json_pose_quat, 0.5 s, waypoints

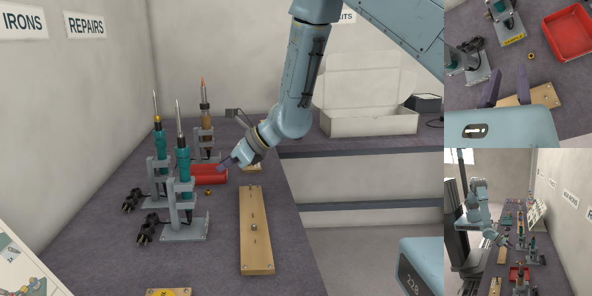R 458 -437 107, 80 -18 -57, -21 -98 0, 29. Base. Camera 411 347 404, 6 -95 -31, -100 -4 -7
{"arm": {"position": [0.458, -0.437, 0.107], "rotation": [0.049, 0.881, -0.095, 0.461], "gripper": 0.029}, "base": [0.000, 0.000, 0.000]}

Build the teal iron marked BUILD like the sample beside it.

{"arm": {"position": [0.477, -0.482, 0.036], "rotation": [0.067, 0.878, -0.128, 0.457]}}
